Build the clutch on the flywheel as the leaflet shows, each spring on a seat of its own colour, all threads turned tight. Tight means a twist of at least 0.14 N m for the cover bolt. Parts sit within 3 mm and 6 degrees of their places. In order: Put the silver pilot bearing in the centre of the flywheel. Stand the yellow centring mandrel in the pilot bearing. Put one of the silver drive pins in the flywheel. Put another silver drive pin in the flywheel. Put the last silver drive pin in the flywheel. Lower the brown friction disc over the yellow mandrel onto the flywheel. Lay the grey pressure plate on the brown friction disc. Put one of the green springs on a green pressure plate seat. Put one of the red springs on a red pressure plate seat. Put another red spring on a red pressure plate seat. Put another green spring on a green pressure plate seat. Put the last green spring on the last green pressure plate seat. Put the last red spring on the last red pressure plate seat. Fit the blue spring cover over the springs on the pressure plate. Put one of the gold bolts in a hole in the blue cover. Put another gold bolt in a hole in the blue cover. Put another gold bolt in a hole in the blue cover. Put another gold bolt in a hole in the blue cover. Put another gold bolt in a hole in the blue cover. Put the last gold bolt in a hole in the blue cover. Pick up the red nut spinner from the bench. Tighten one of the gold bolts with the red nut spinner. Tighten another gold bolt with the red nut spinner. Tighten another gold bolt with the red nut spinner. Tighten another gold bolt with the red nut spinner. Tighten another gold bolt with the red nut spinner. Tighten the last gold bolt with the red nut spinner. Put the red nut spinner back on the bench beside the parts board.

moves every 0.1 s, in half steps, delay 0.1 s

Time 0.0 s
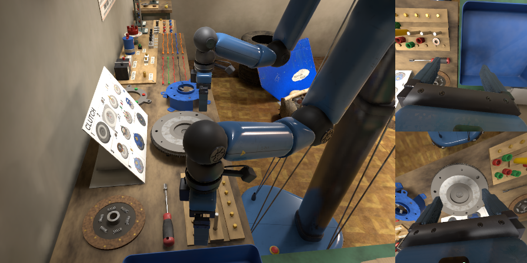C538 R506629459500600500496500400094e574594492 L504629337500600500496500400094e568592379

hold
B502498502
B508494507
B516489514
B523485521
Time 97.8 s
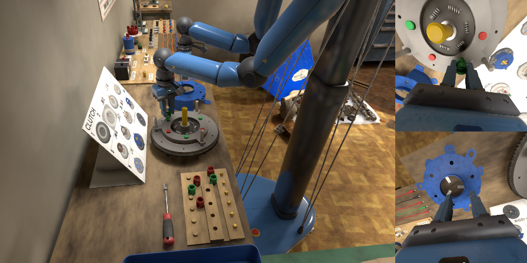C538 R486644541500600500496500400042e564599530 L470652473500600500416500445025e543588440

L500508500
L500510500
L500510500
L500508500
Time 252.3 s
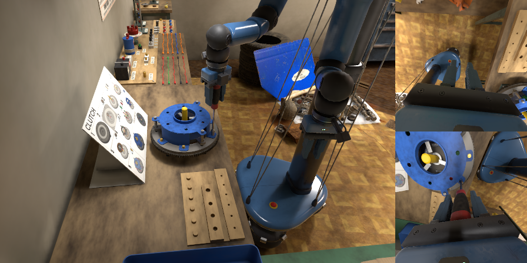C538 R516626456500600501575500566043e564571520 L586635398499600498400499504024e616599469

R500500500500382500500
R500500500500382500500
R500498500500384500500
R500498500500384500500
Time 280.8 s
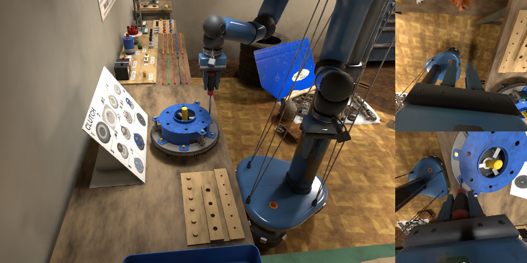C538 R513625480500600500400500500033e568583536 L586635397499600498400499504024e616599469

R500500500500566500500
R502500499498524501500
hold
R500500500
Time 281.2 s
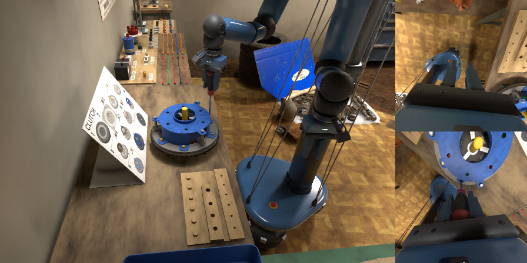C538 R513625480500600500414500550033e568584536 L586635397499600498400499504024e616599469

hold
R500498500500492500500
R500500500500450500500
R500500500500406500500
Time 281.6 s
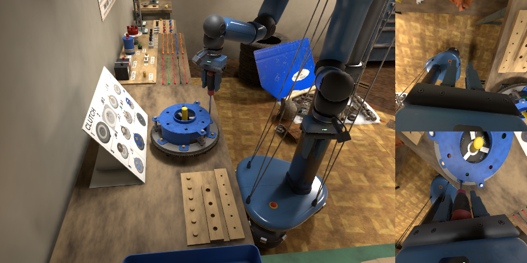C538 R513625480500600499412500548043e568584536 L586635397499600498400499504024e616599469

R501500502500388500500
R500500500500384500500
R500500500500382500500
R500500500500382500500
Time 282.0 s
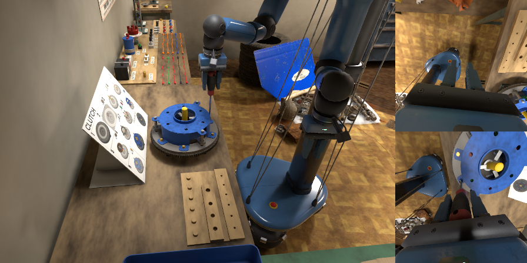C538 R513625480500600500404500472043e568584536 L586635397499600498400499504024e616599469

R500500500500384500500
R500498500500384500500
R502498499500382500500
R502500499500382500500
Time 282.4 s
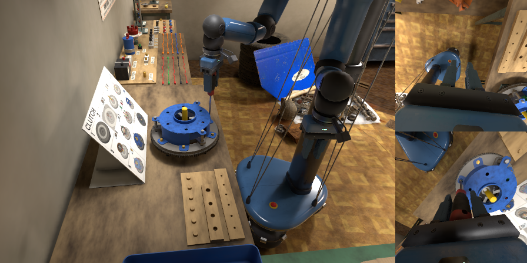C538 R513625480500600500461500408043e568583536 L586635397499600498400499504024e616599469

R501500502498384501500
R501500502498384501500
R500500500501382502500
R500500500501382502500
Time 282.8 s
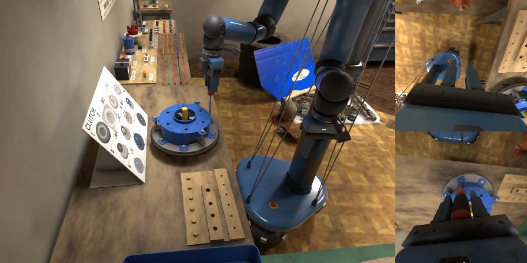C538 R513625480500600499548499412043e568584536 L586635397499600498400499504024e616599469

R500498500500384500500
R500498500500384500500
R500500500500384500500
R500500500500382500500
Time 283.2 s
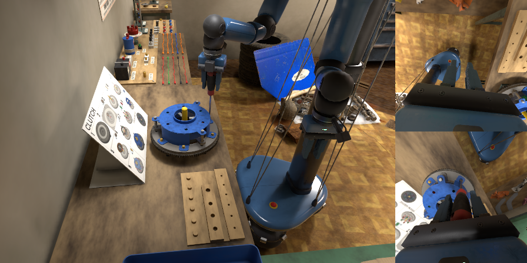C538 R513625480500600499598500482043e568584536 L586635397499600498400499504024e616599469

R500500500501382502500
R500500500501384502500
R500500500500384500500
R500498500500384500500
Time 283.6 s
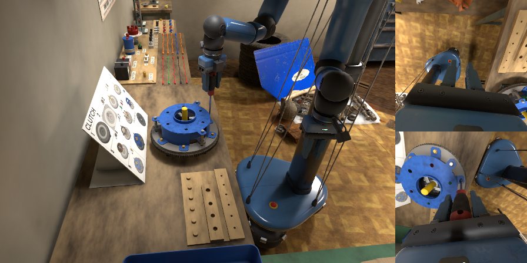C538 R513625480500600500576500565043e568584536 L586635397499600498400499504024e616599469

R501498502500382500500
R501500502500382500500
R500500500500384500500
R500500500500392500460
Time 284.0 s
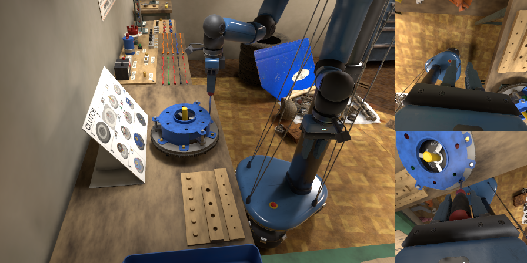C538 R513625480500600500497500600043e568584536 L586635397499600498400499504024e616599469

R500498500498432501460
R500500500498476501460
hold
R502500499500500500468
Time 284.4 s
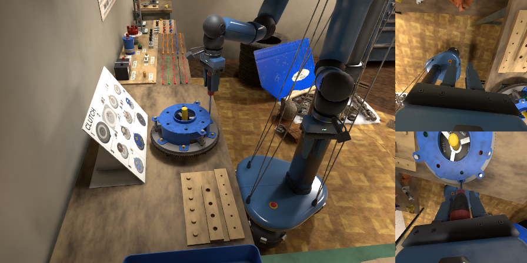C538 R513625480500600499447501585039e568584536 L586635397499600498400499504024e616599469

hold
hold
hold
R500500500500550500500
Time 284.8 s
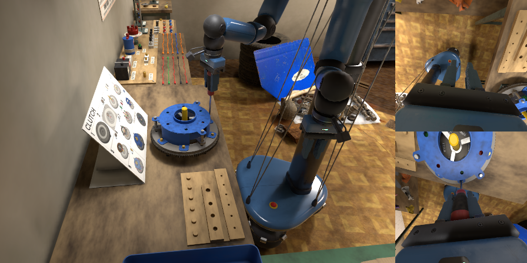C538 R513625480500600499447500585030e568584536 L586635397499600498400499504024e616599469

R501500502502600499500
R501500502499616498500
R501500502499616498500
R500500500499616498500
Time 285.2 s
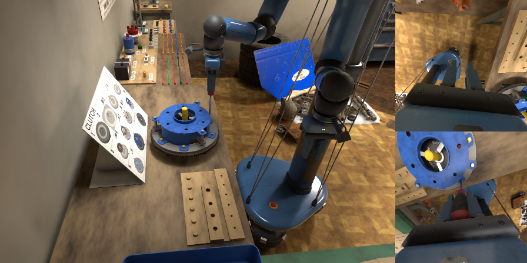C538 R513625480500600500515501599030e568584536 L586635397499600498400499504024e616599469

R502500499500616500500
R502500499500618500500
R500500500499618498500
R500500500499618498500
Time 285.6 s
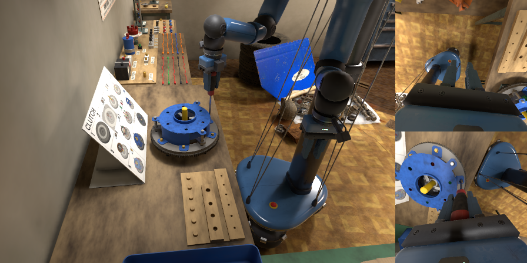C538 R513625480499600500586500551030e568584536 L586635398499600498400499504024e616599469

R500500500500616500500
R500500500500616500500
R500500500500618500500
R500500500500618500500
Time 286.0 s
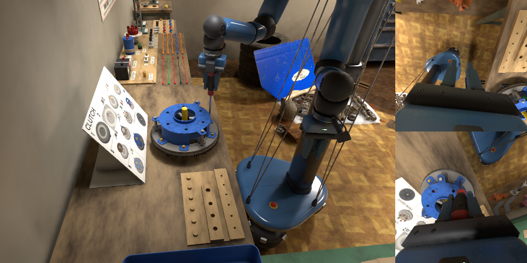C538 R513625480500600500594500465030e568584536 L586635397499600498400499504024e616599469

R500500500500618500500
R500500500500616500500
R500500500500616500500
R500500500500618500500
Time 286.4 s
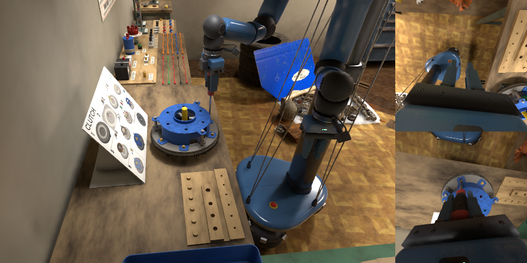C538 R513625480500600500532500405030e568584536 L586635397499600498400499504024e616599469

R500500500500618500500
R500500500500616500500
R500500500500616500500
R500500500500618500500
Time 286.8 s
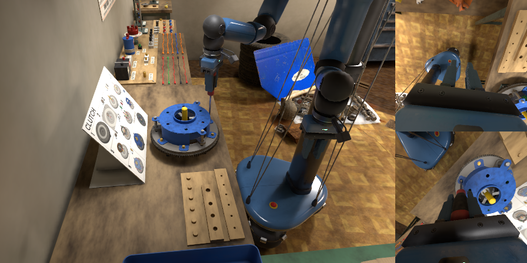C538 R513625480500600500446500416030e568584536 L586635397499600498400499504024e616599469

R500500500500618500500
R501500502500616500500
R501500502500616500500
R500500500502618499500
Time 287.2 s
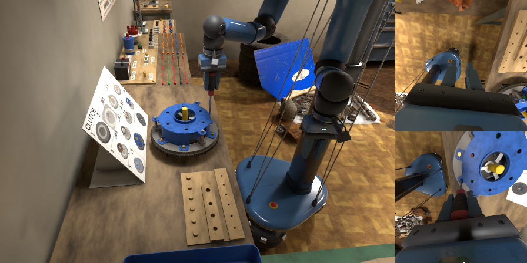C538 R513625480500600499401500489030e568584536 L586635397499600498400499504024e616599469

R500500500502608499513
R501500502500566500500
R501500502500524500500
hold
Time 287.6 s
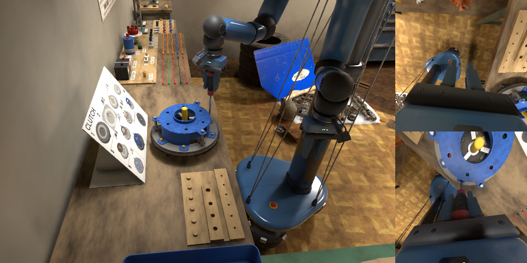C538 R513626480500600499413500550030e568584536 L586635397499600498400499504024e616599469

hold
hold
R500498500500492500500
R500498500500450500500
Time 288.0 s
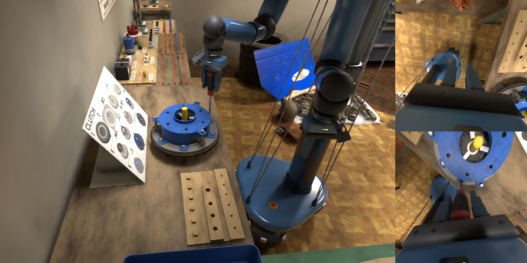C538 R513626480500600500414500551043e568584536 L586635397499600498400499504024e616599469

R500500500500406500500
R502500499500388500500
R502500499500384500500
R500498500500382500500
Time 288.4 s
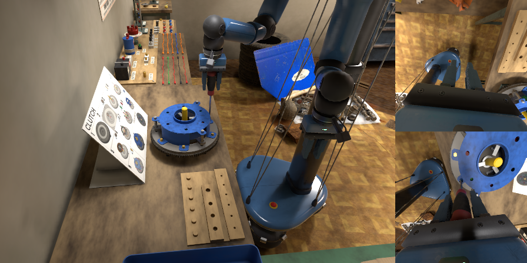C538 R513626480500600500400500494043e568584536 L586635397499600498400499504024e616599469

R500498500500382500500
R500500500500384500500
R500500500500384500500
R500500500500382500500
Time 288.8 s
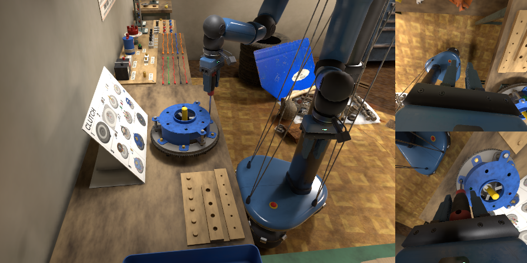C538 R513626480500600500451500413043e568584536 L586635397499600498400499504024e616599469

R500500500500382500500
R501500502500384500500
R501500502500384500500
R500500500500384500500
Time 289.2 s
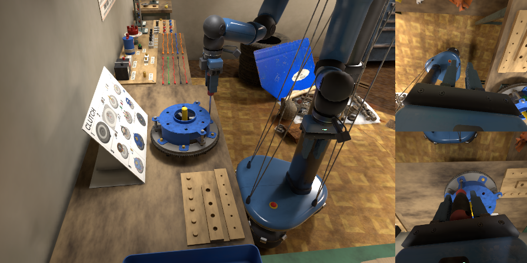C538 R513626480500600500527500404043e568584536 L586635397499600498400499504024e616599469

R500498500500382500500
R500498500500382500500
R500500500500384500500
R500500500500384500500
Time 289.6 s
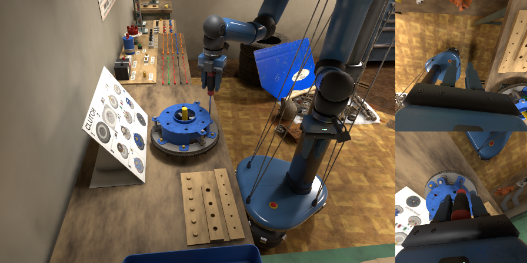C538 R513626480500600500596500471043e568584536 L586635397499600498400499504024e616599469

R500498500500384500500
R500498500500384500500
R500500500500382500500
R500500500500382500500
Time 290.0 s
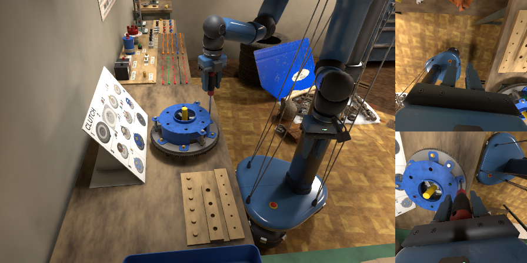C538 R513625480500600500583500556043e568584536 L586635397499600498400499504024e616599469

R500500500500384500500
R501500502500384500500
R503500501500382500500
R502500499500382500500
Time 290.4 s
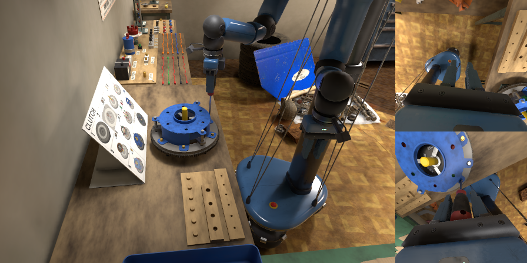C538 R513626480500600500519500598043e568584536 L586635397499600498400499504024e616599469

R500498500498392501460
R500498500498434501460
R500500500500476500460
R500500500
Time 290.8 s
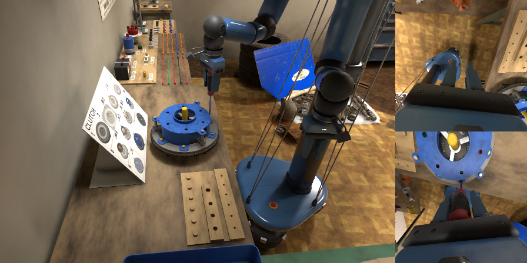C538 R513625480500600500449500586043e568584536 L586635397499600498400499504024e616599469

hold
hold
hold
hold
R500500500500500500466
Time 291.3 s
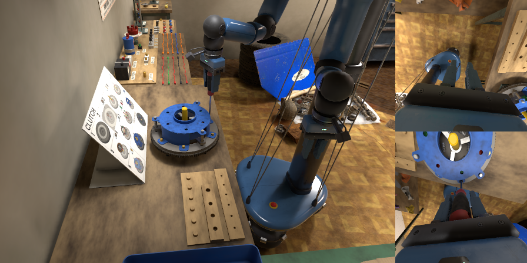C538 R513626480500600500447500585034e568584536 L586635397499600498400499504024e616599469

hold
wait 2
R500500500500550500500
R500500500500600500500
R500500500500616500500
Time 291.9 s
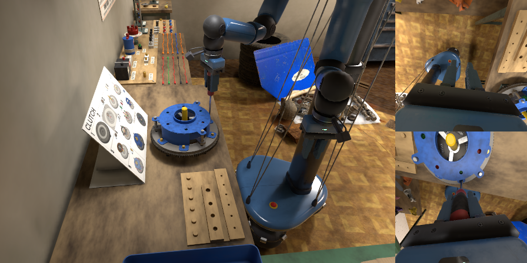C538 R513626480500600500452500587032e568584536 L586635397499600498400499504024e616599469

R500500500500616500500
R500500500500616500500
R500500500500616500500
R500500500500616500500
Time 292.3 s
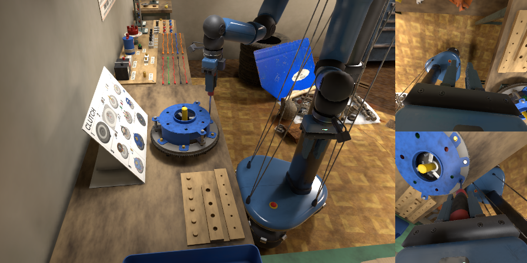C538 R513626480500600500546500589032e568584536 L586635397499600498400499504024e616599469

R500500500500618500500
R500500500500618500500
R500500500500616500500
R500500500500616500500
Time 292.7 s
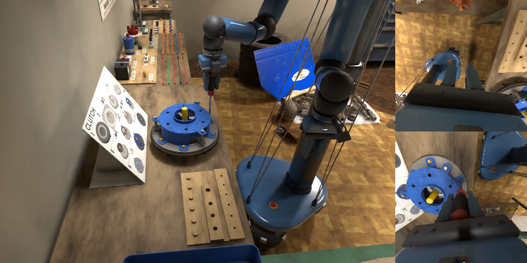C538 R513626480500600500595500530032e568584536 L586635397499600498400499504024e616599469

R500500500500618500500
R500500500500618500500
R501500502500616500500
R501500502500616500500
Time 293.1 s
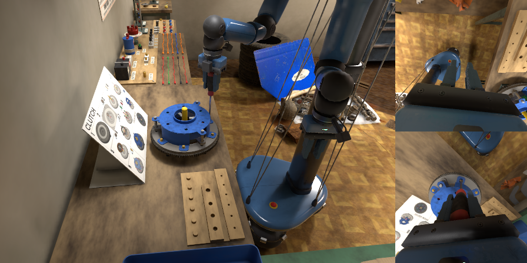C538 R513626480500600500577500436032e568584536 L586635397499600498400499504024e616599469

R500500500500618500500
R500500500500618500500
R500500500500616500500
R500500500500616500500
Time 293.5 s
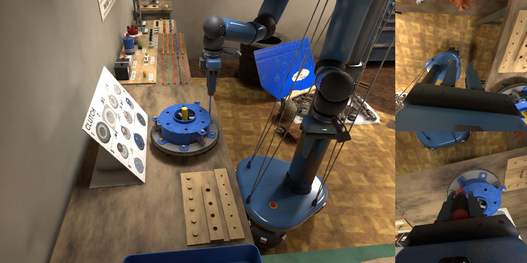C538 R513626480500600500499500400032e568584536 L586635397499600498400499504024e616599469

R500500500500618500500
R500500500500618500500
R500500500500616500500
R501500502500616500500
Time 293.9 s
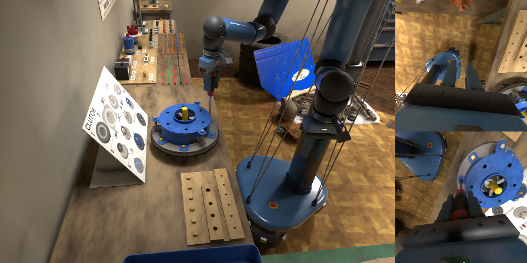C538 R513626480500600500428500430032e568584536 L586635397499600498400499504024e616599469

R501500502500618500500
R500500500500618500500
R500500500500608500511
R500500500500566500500
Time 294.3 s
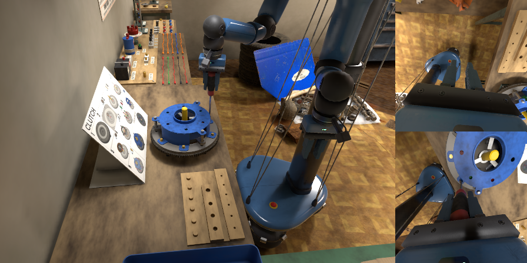C538 R513626480500600500403500523032e568584536 L586635397499600498400499504024e616599469

R500500500500524500500
hold
hold
hold
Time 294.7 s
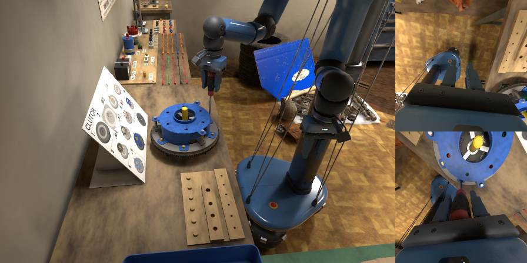C538 R513626480500600500414500551043e568584536 L586635397499600498400499504024e616599469

R502500499500490500500
R502500499500450500500
R500498500500406500500
R500498500500386500500
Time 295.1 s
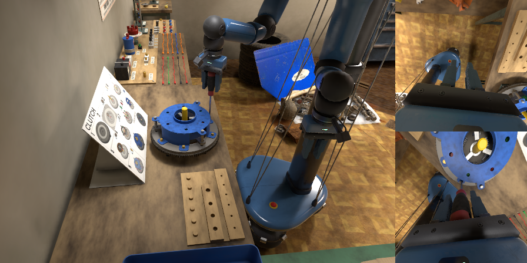C538 R513626480500600500407500536043e568584536 L586635397499600498400499504024e616599469

R501500502500384500500
R501500502500384500500
R500500500500384500500
R500498500500384500500
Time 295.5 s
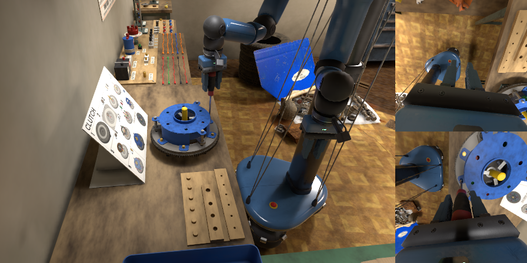C538 R513626480500600500413500451043e568584536 L586635397499600498400499504024e616599469

R500498500500382500500
R500500500500382500500
R500500500500384500500
R500500500500384500500
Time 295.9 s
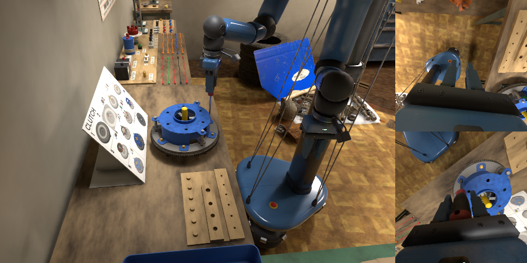C538 R513626480500600500483500401043e568584536 L586635397499600498400499504024e616599469

R500500500500382500500
R500500500500382500500
R501500502500384500500
R501500502500384500500
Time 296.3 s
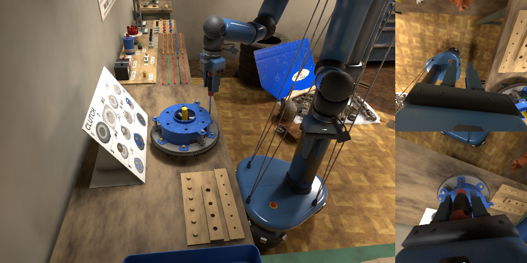C538 R513626480500600500566500425043e568584536 L586635397499600498400499504024e616599469

R500498500500384500500
R500498500500384500500
R500500500500382500500
R500500500500382500500
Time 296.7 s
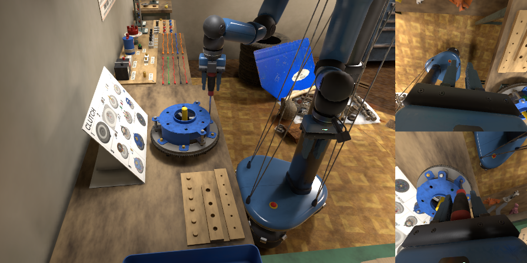C538 R513626480500600500600500492043e568584536 L586635397499600498400499504024e616599469

R500498500500384500500
R500498500500384500500
R500500500500384500500
R502500499500382500500
